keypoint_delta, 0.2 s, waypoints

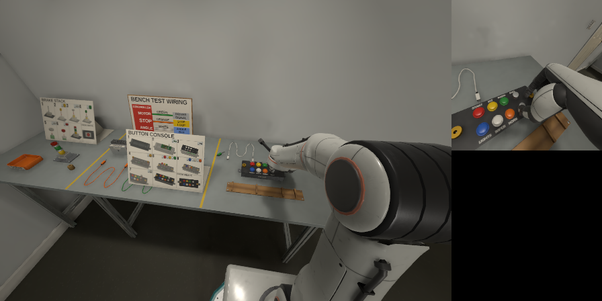R 270 632 591, -15 94 31, 85 -4 52, 12, tips 21 42 176, 22 90 178, 9 62 95, -15 58 85, -31 57 77. Base. Head 8 41. Camera 1578, 0 66 75, 100 0 0

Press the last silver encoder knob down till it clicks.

R510500504504500505496500499t500500500i500500500m500498506r500499504l500499505 B500500500 E499500
